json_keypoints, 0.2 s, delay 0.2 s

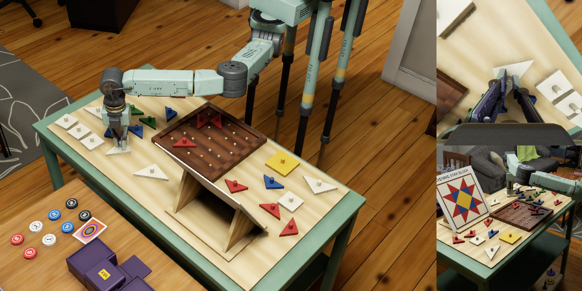R 833 -113 863, 0 0 -100, 68 -73 0, 11. Base. Camera 1541 945 2038, -54 -48 -69, -68 73 3
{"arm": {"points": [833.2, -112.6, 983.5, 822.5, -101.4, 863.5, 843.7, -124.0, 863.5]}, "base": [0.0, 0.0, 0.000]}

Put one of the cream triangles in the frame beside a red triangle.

{"arm": {"points": [831.9, -112.2, 1007.3, 822.3, -102.4, 887.3, 841.1, -122.4, 887.3]}, "base": [-0.1, 0.0, 0.000]}
